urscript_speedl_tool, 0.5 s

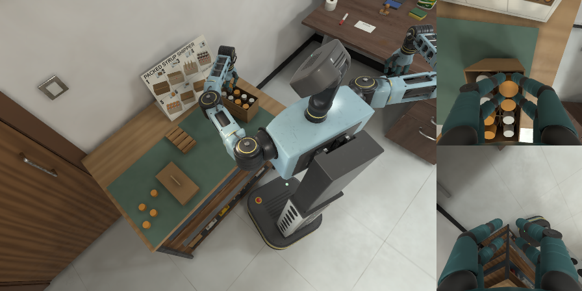R 740 979 868, 0 100 0, 16 0 -99, 20, tips 19 -18 131, 19 18 131, -19 18 131, -19 -18 131. L -59 1009 897, -2 100 2, 64 -1 77, 8, tips 19 11 131, 19 -13 131, -19 -14 131, -19 13 131. Base. Camera 1148, -11 88 47, 99 12 0

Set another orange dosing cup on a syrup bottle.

speedl(in_tool([0.000, 0.000, 0.000, 0.00, 0.00, 0.00]), a=5) # right
rq_move(209) # right
set_thumb([0.000, 0.000, 0.000]) # right
set_index([0.000, 0.000, 0.000]) # right
set_middle([0.000, 0.000, 0.000]) # right
set_ring([0.000, 0.000, 0.000]) # right
speedl(in_tool([-0.001, -0.001, 0.012, 0.01, -0.06, 0.00]), a=5) # left
rq_move(255) # left
set_thumb([0.000, 0.000, 0.000]) # left
set_index([0.000, 0.000, 0.000]) # left
set_middle([0.000, 0.000, 0.000]) # left
set_ring([0.000, 0.000, 0.000]) # left
set_base([0.000, 0.000, 0.000])
